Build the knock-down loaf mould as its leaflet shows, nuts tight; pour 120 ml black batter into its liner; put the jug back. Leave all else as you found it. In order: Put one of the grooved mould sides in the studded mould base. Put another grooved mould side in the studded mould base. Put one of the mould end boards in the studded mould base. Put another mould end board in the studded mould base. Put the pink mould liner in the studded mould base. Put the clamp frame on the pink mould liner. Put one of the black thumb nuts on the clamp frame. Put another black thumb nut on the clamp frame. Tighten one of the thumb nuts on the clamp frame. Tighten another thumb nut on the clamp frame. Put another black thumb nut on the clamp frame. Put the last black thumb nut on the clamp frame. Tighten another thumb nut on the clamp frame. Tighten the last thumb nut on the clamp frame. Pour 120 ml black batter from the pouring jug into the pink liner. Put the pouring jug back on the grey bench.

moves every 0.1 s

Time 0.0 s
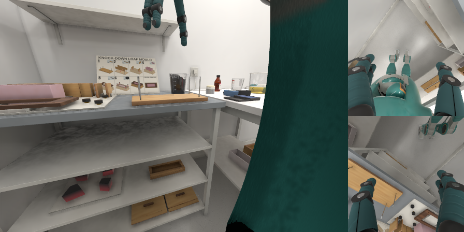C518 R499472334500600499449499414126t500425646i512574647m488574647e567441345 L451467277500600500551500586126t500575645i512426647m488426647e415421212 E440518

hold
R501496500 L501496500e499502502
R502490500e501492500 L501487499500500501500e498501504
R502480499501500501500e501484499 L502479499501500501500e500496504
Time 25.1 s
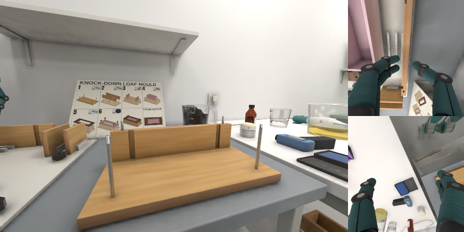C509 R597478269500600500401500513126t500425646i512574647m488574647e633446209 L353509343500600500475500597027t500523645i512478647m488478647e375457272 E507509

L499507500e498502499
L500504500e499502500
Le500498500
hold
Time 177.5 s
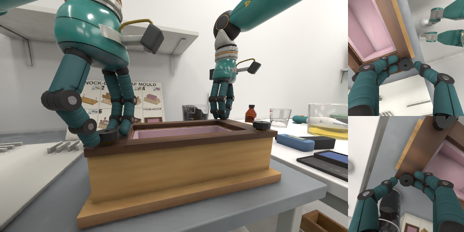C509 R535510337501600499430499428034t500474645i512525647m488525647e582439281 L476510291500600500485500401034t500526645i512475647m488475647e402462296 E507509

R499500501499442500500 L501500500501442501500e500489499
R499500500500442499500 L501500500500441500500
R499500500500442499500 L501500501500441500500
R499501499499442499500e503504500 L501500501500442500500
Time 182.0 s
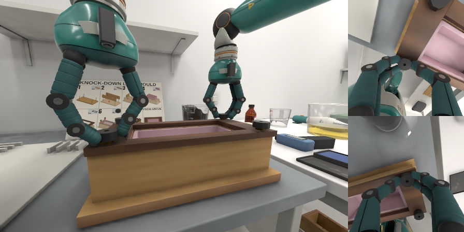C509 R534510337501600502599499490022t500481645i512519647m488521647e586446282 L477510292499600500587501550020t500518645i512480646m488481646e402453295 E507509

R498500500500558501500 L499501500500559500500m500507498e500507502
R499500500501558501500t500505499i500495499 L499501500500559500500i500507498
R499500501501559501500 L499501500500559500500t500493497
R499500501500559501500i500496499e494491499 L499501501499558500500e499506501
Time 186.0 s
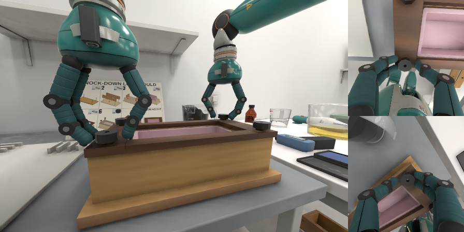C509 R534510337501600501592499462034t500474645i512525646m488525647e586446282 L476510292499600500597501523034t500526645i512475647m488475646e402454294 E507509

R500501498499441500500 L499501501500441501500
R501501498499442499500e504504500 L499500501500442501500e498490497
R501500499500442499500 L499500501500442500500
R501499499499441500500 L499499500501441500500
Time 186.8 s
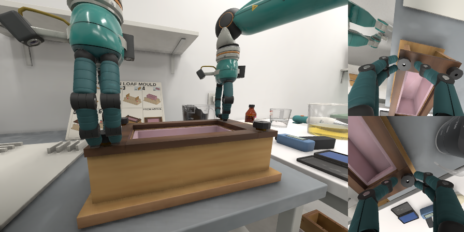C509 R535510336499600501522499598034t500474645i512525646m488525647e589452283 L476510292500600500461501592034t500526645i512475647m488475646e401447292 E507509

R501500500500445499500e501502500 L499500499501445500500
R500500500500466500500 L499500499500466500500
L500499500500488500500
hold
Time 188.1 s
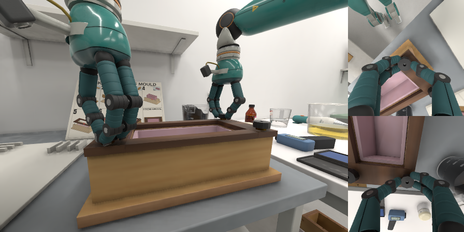C509 R535510336498600501460499591019t500483644i512516645m488520646e589453283 L476510292500600500414500551019t500517644i512481646m488482646e400445291 E507509

R500499500500524500500t500515494i500490497m500484495 L500500501500523500500
R499499500500545500500t500514494 L500500501500544500500
R499500500501555500500t500516493i500488496m500482494 L501500501500555500500t500481491i500519493
R499500500501557501500t500519492i500486495m500480493e498492499 L501500501500557500500e501505502
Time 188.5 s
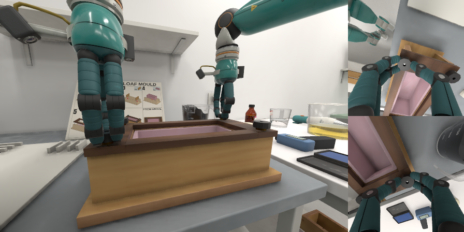C509 R535510336499600501513499599019t500483644i512516645m488520646e589452283 L476510292500600499453500588018t500517644i512481646m488482646e401448292 E507509

R500499500501557501500t500520491i500485494 L501500500500557500500
R500499500500556501500 L501500500500557500500
R500500500500556501500m500479492 L500500500500556500500
R500499499500557500500 L500500500500557499500e501507502
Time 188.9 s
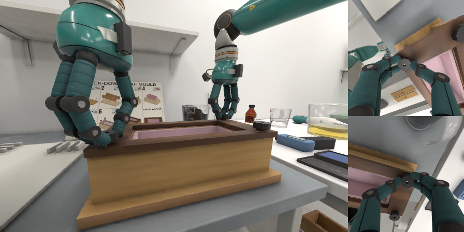C509 R534510337500600502582499557018t500483644i512516645m488520646e588449282 L476510292500600500534501594018t500517644i512481646m488482646e401451294 E507509

R500499499500557500500e496491499 L500500500500557499500
R500499499501557501500 L500500500500556500500
R499499499501557501500 L499500500500557500500
R499499499500557501500 L499500500500557500500e499505501
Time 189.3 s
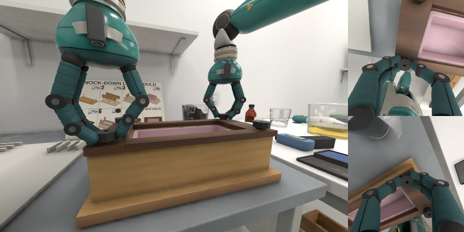C509 R535510338501600501597499476018t500483644i512516645m488520646e586446283 L477510292499600499593501537018t500517644i512481646m488482646e402454295 E507509

R499499499500557501500 L499500500500556499500
R499499499500557501500 L499500500500556499500
R498499499501556501500e496492499 L499500500500556499500
R498499499501556501500 L499500500500557499500
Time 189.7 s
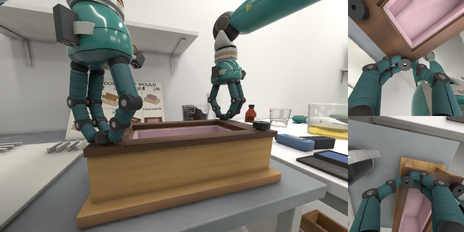C509 R535510338502600500537499407018t500483644i512516645m488520646e584444282 L476510291500600500585500447018t500517644i512482646m488483646e402457295 E507509

R498499499501556501500 L499500500500557499500
R498499499500557501500e495490498 L499500501500557500500e500505501
R498499499501556501500 L499500501500556500500
R498499500501557501500 L499500501500557499500
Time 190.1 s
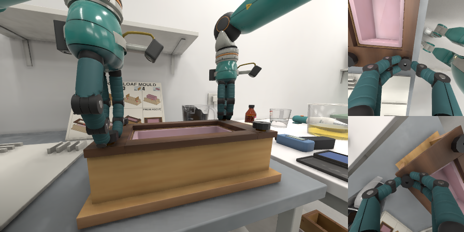C509 R536511337501600499465499406018t500482644i512516645m488520646e583440281 L476510291499600500527500404018t500518644i512482646m488483646e402460296 E507509

R498498500501556501500 L499500501499557499500
R498498500501553501500 L499500501499554500500e499505501
R498499501501534500500 L500500501500534500500
L501500500500514500500
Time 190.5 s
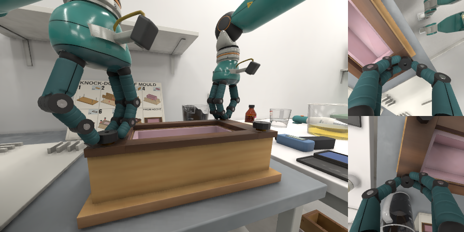C509 R536510337500600498413499450018t500482644i512515645m488520646e583438281 L475510291499600500460500409019t500519644i512482646m488484646e401463296 E507509

R498498502500503500500
hold
L501500500500501499500
hold
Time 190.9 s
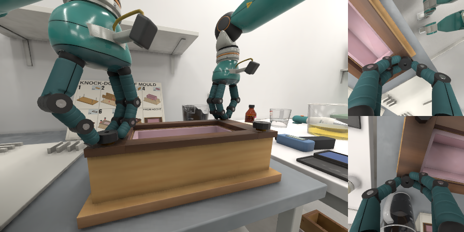C509 R536510337500600498412499452018t500482644i512515645m488520646e582438281 L475510291500600500458500409019t500519644i512482646m488484646e401463296 E507509

R498499501501502501500 L501500500500503500500
R499499501501512500500 L500500500500513500500
R500500500500523500500 L500501500500523500500
R500500500500529500500e495493499 L500501500499529500500t500478490i500518493m500514494
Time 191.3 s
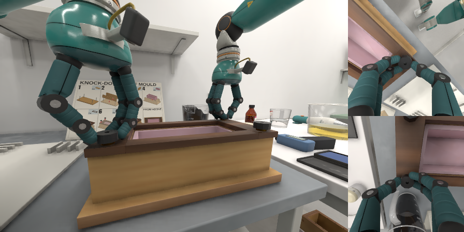C509 R536511336500600498404499471018t500482644i512514645m488520646e583437280 L475510292499600501439500420017t500518644i512481646m488487645e401463296 E507509

R499500500500529501500 L501500499499529500500t500478490i500520492m500512495
R500499500500519500500 L502500498499519500500
R500499501 Li500523491m500509496
R500499502501502500500i500490496
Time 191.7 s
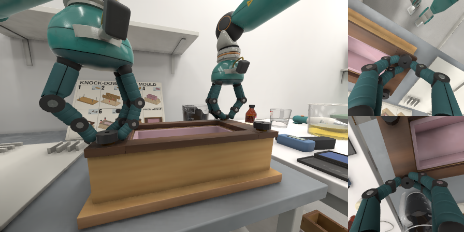C509 R536511336500600497400500492017t500482644i512513645m488521646e582435280 L475510292499600501424500435016t500517644i512479646m488488645e401465296 E507509

hold
hold
R500500501500513500500
R499500500500525501500
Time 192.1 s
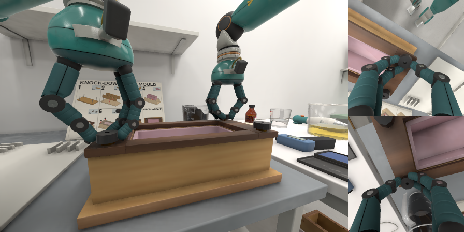C509 R536511336500600497400500499016t500483644i512512644m488521646e582435280 L475510292499600501424500435016t500517644i512479646m488488645e401465296 E507509

R499499501501529501500t500521491i500491496m500477492
R500499502501528500500
R500499503501518500500i500494498m500475491
R501499503
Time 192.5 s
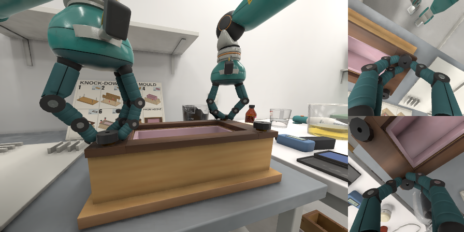C509 R535511335499600497406499535013t500484644i512507643m488521647e581433279 L475510292499600501424500435016t500517644i512479646m488488645e401465296 E507509

Ri500497499m500474490
Li500524491m500508497
Rt500515494i500498499m500480493 Lt500484493i500518494m500506498
Rt500505498i500499499m500493498 Lt500494498i500506498m500502499
Rt500499500i500501500m500501500 Lt500501500i500499500m500499500
Rt500498500i500502500m500502500 Lt500502500i500498500m500498500
Rt500497500i500504500m500503500 Lt500503500i500498500m500497500
Rt500496500i500505500m500504500 Lt500504500i500497500m500497500
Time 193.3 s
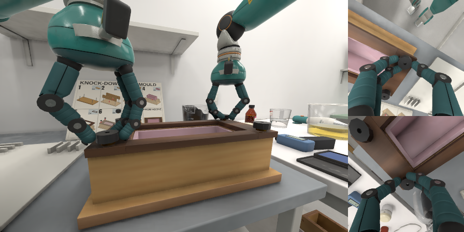C509 R535511335498600497406499535018t500481644i512508644m488524647e581433279 L475510292499600500423500436022t500520644i512477647m488484646e402465296 E507509

Rt500492501i500518502m500507500 Lt500508501i500495500m500490500
Ri500522503m500505500 Li500497500m500488500
Rt500495501i500523503m500500499 Lm500488500
Ri500512501 Lm500496501
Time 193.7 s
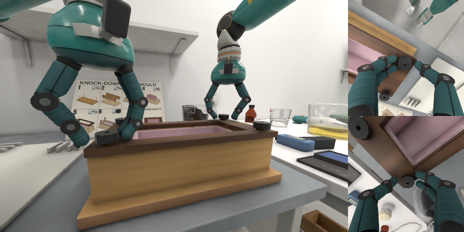C509 R536510336498600498407499536039t500473645i512530646m488529647e581433279 L475510291499600500423500436038t500527645i512473647m488472646e402465296 E507509

R500498499t500497500i500502500m500499499 L500498500t500505501i500496500m500496501
R499486498t500498500i500497500 L499486501500499500500t500513501i500488500m500489501
R499472499500497500500 L501471508502496498500t500520500i500480500m500481500
R499462503504484502500 L518460531509485487500t500525500i500475500m500476500
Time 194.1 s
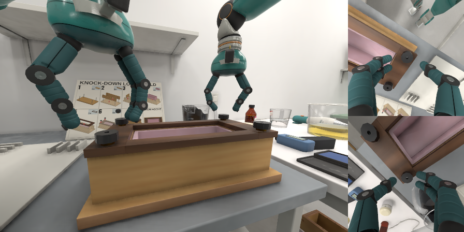C509 R535502336498600499405498531040t500471646i512529646m488528646e581431278 L476502294503600503427504432067t500543646i512459647m488458647e402462296 E507509

R500462507506471504500 L536457553515473476500t500524500i500474500m500474500
R502474503505464504500 L538469556512470473500t500527499i500473499m500473499e498497499
R504489497503462503500 L531486550508472474500t500520499i500484500m500484500e496506499
R504496493502461502500 L525496546505474475500t500511499i500489499m500489499e494514499
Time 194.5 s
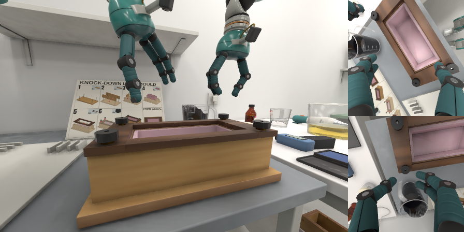C509 R536493336492600503401492485040t500471646i512529646m488528646e586429275 L490491315530592523463534413123t500571646i512431647m488430647e401460296 E507509

R503496493502462502500 L521498543503476475500t500504500
R503498492502462502500 L518502542501478475500
R504499492502462503500 L516505541500479476500t500501500
R504498492503461503500e512505496 L514507540499481476500
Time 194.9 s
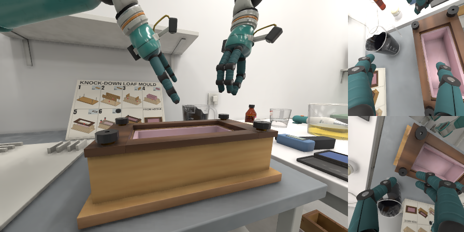C509 R538491333485599500431490428040t500471646i512529646m488528646e592433273 L500490336553575540513539409126t500575646i512426646m488426647e400468296 E507509

R504499492504462503500 L512510538499483477500
R503499492504463503500 L509515536498484477500
R503499492505463504500 L507517534497485477500
R503501492505462504500 L505523533495487478500
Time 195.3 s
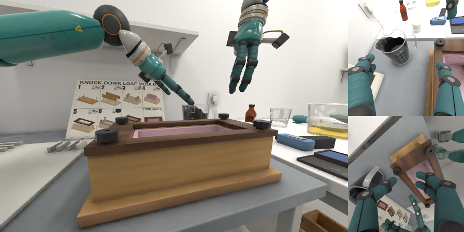C509 R539491329480598498481494402040t500471646i512529646m488528646e597435272 L504496352565558550544525414126t500575645i512426646m488426647e399481295 E507509

R504501492505463504500 L504526531495488479500
R503501492506463505500 L502532527494489481500
R504501492507463505500 L500536523494491484500
R504501492507463505500e509506496 L499526515496494490500
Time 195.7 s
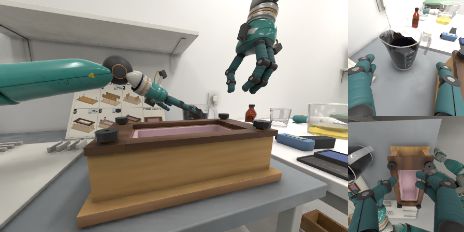C509 R541491325475597496535505406040t500471646i512529646m488528646e603440270 L505509363570545555560503420126t500575645i512426646m488426647e401496292 E507509

R503501492507463506500 L499515508498496494500
R503502491508464506500 L500506503
R504505491509464506500 L500504501
R504503491509464507500
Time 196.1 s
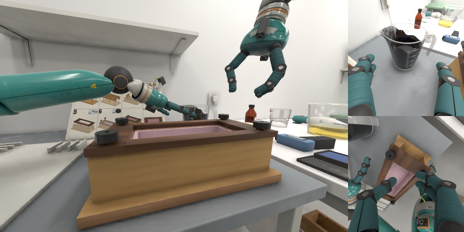C509 R542492322469595493577521439040t500471646i512529646m488528646e607444268 L505512364571543556562500422126t500575645i512426646m488426647e401500291 E507509

R503503491509464507500
R503503491510465507500
R503504492511465508500
R503505492511465508500
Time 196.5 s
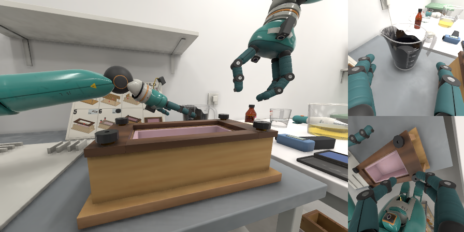C509 R543494318462592489593537490040t500471646i512529646m488528646e612449266 L505512365571543556562500422126t500575645i512426646m488426647e401500291 E507509

R503505491511466508500e509509494
R503505491512467509500
R502505491512467509500
R502506492512470508500
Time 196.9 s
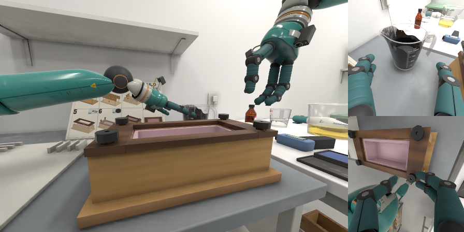C509 R544496314457589486579545541040t500471646i512529646m488528646e615454264 L505512365571543556562500422126t500575645i512426646m488426647e401500291 E507509

R502507492510474508500
R502506494507481506500
R501503497504490503500
R500501499502496501500
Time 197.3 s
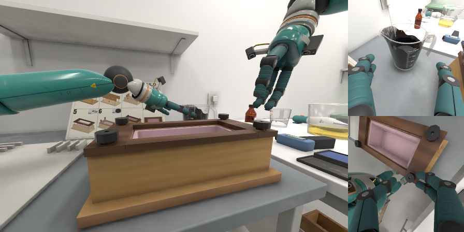C509 R545497312453587484564546562040t500471646i512529646m488528646e618458262 L505512365571543556562500422126t500575645i512426646m488426647e401500291 E507509

hold
hold
hold
Le497488502
Le494479504
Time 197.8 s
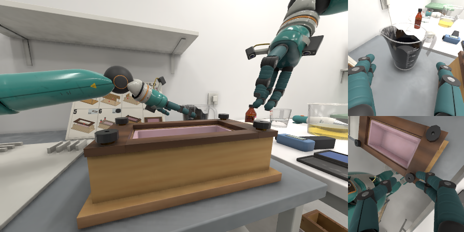C509 R545498312453587484564545562040t500471646i512529646m488528646e618458262 L505512364571543556562500422126t500575645i512426646m488426647e401498292 E507509

Le494476505
L500501500499500500500e495478504
Le497481503
hold
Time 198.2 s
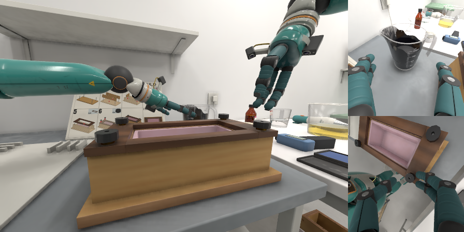C509 R545497312453587484564545562040t500471646i512529646m488528646e618458262 L505511365571543556562500422126t500575645i512426646m488426647e399489293 E507509

L499501500
hold
hold
L512505508500497500500
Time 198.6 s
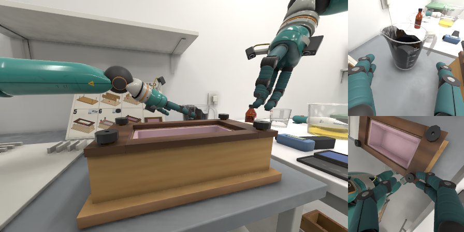C509 R545498312453587484564545562040t500471646i512529646m488528646e618458262 L505512365571544556562500422126t500575645i512426646m488426647e399489293 E507509

L524510515500493500500
L527513518500493500500
L524512518500495500500
L521512518
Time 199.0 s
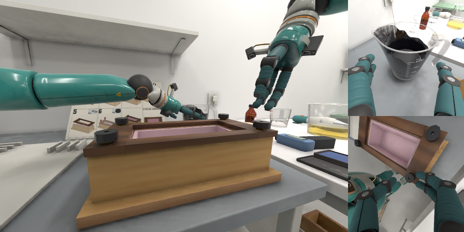C509 R545498312454587484564545562040t500471646i512529646m488528646e618458262 L516517373566544562569499427126t500575645i512426646m488426647e411495298 E507509

L519512517
L518512517
L517510516501499500500
L510507510
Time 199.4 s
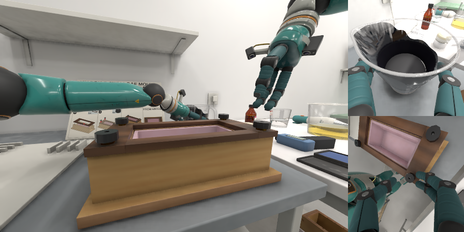C509 R545498312454587484564545562040t500471646i512529646m488528646e618458262 L523522380565544562569500428126t500575645i512426646m488426647e422497300 E507509

hold
hold
Lt500496500i500505500m500504500
Lt500488500i500512500m500512500
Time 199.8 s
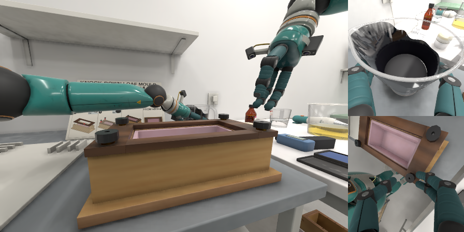C509 R545498312453587484564545562040t500471646i512529646m488528646e618458262 L523522380565543562569500428126t500573646i512430647m488429647e424497301 E507509

Lt500488500i500512500m500512500
Lt500490500i500511500m500511500
Lt500496500i500499500m500504500
Lt500506500m500504500
Lt500498501i500506501
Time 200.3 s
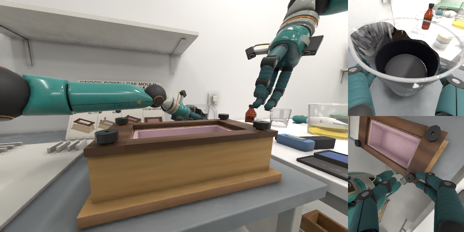C509 R545498312453587484564545562040t500471646i512529646m488528646e618458262 L523522380565543562569500428112t500567646i512436647m488440647e424497300 E507509

Lt500486503i500515502m500512502
Lt500474503i500522502m500519502
Lt500473502i500522501m500520501
Lt500471501i500524500m500522500
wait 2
Li500523501
hold
L500498500
